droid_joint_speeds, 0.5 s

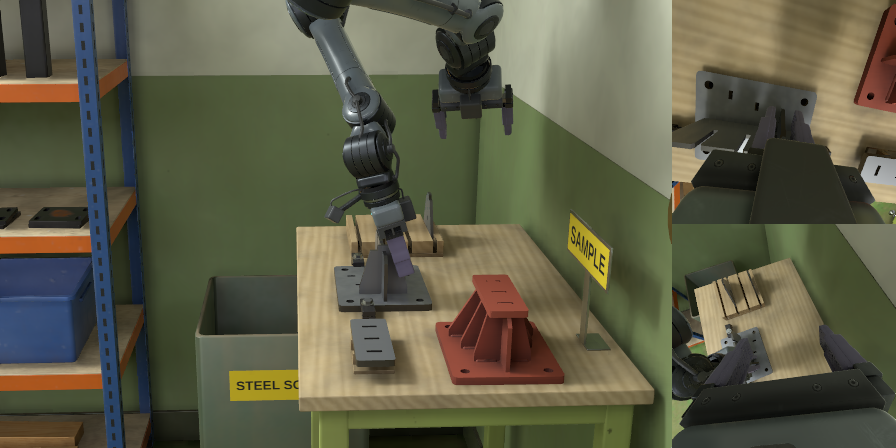R joints 36 44 -62 99 -43 -11 -143, 467 -79 312, 23 64 -74, 97 -23 10, 94. L joints 31 0 -95 54 -22 -51 112, 357 -55 64, 31 0 -95, 0 -100 1, 25. Torso joints 774. Base. Camera 171 -1547 594, 4 96 -29, 100 -5 0

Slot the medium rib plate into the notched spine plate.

[0.00, 0.00, 0.00, 0.00, 0.00, 0.00, 0.00, 0.00, -0.04, 0.35, 0.41, 0.77, -0.42, -0.50, 0.24, 0.73, 0.001, 0.000, 0.000, 0.000]
